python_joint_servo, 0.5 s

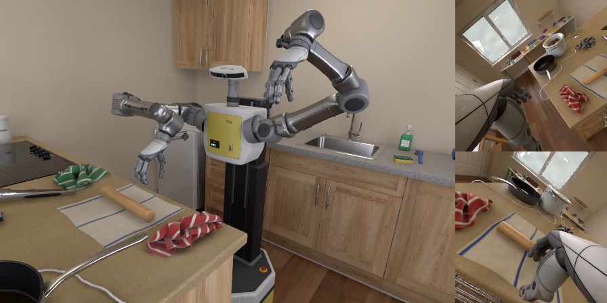R joints 93 39 -72 107 -117 89 -91, 560 13 996, 0 0 -100, 100 -3 0, 59, tips 13 14 134, 25 88 135, 6 89 135, -11 89 131. L joints 13 117 32 107 113 -89 33, 447 461 1334, 0 0 -100, -100 0 0, 104, tips 9 10 133, 25 -112 135, 6 -113 135, -11 -113 131. Torso joints 657. Base. Camera 1167 822 1400, -77 -57 -28, -61 79 4
right.servo_j([1.631, 0.682, -1.261, 1.862, -2.045, 1.557, -1.589])
right.gripper.move(0.059)
right.move_thumb(0.013, 0.014, 0.134)
right.move_index(0.025, 0.088, 0.135)
right.move_middle(0.006, 0.089, 0.135)
right.move_ring(-0.011, 0.089, 0.131)
left.servo_j([0.231, 2.037, 0.556, 1.866, 1.971, -1.545, 0.568])
left.gripper.move(0.104)
left.move_thumb(0.009, 0.010, 0.133)
left.move_index(0.025, -0.112, 0.135)
left.move_middle(0.006, -0.113, 0.135)
left.move_ring(-0.011, -0.113, 0.131)
torso.move(0.657)
base.move(0.000, 0.000, 0.000)

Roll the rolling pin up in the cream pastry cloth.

right.servo_j([1.634, 0.683, -1.259, 1.871, -2.043, 1.562, -1.582])
right.move_thumb(0.012, 0.014, 0.134)
left.servo_j([0.242, 2.028, 0.560, 1.871, 1.967, -1.560, 0.574])
base.move(-0.001, 0.001, 0.000)
